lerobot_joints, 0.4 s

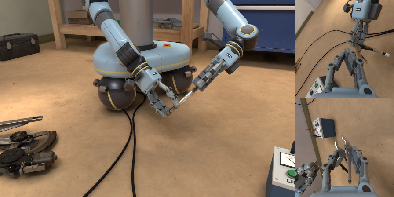R joints 13 -1 73 46 -21 -155, 513 -169 164, 70 27 -66, -58 -33 -75, 38. L joints 52 -13 32 52 -65 29, 556 -99 245, -1 -85 -53, -76 35 -55, 0. Torso joints 41. Camera 1051 -584 502, -78 47 -41, 53 85 -2
{"right_j1.pos": 13.2, "right_j2.pos": -1.3, "right_j3.pos": 73.3, "right_j4.pos": 45.8, "right_j5.pos": -21.3, "right_j6.pos": -155.0, "right_grip.pos": 37, "left_j1.pos": 51.7, "left_j2.pos": -13.4, "left_j3.pos": 31.8, "left_j4.pos": 52.2, "left_j5.pos": -64.6, "left_j6.pos": 29.0, "left_grip.pos": 0, "t1.pos": 40.9}

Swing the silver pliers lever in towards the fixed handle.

{"right_j1.pos": 13.2, "right_j2.pos": -1.2, "right_j3.pos": 73.4, "right_j4.pos": 46.0, "right_j5.pos": -21.5, "right_j6.pos": -154.9, "right_grip.pos": 1, "left_j1.pos": 54.0, "left_j2.pos": -12.2, "left_j3.pos": 24.7, "left_j4.pos": 56.3, "left_j5.pos": -63.9, "left_j6.pos": 23.3, "left_grip.pos": 0, "t1.pos": 41.0}
